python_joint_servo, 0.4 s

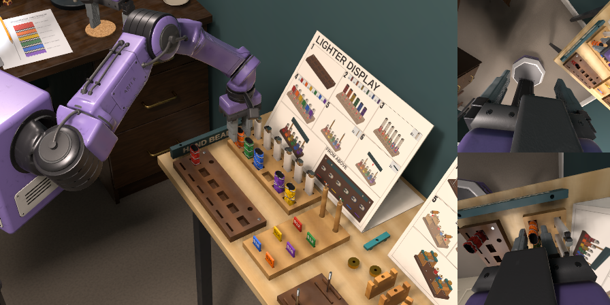R joints 117 -4 -10 72 28 -53 -61, 596 -277 56, -1 0 -100, 90 -44 -1, 30. L joints 151 -3 36 84 8 -84 66, 492 17 324, 0 0 -100, 4 -100 0, 94. Torso joints 741. Base. Camera -503 -968 1225, 60 40 -69, 55 -84 0
right.servo_j([2.035, -0.064, -0.168, 1.265, 0.494, -0.931, -1.064])
right.gripper.move(0.030)
left.servo_j([2.629, -0.048, 0.633, 1.468, 0.146, -1.464, 1.145])
left.gripper.move(0.094)
torso.move(0.741)
base.move(0.000, 0.000, 0.000)

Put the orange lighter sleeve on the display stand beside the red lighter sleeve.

right.servo_j([2.024, -0.068, -0.173, 1.266, 0.501, -0.914, -1.076])
left.servo_j([2.627, -0.049, 0.632, 1.467, 0.147, -1.464, 1.145])
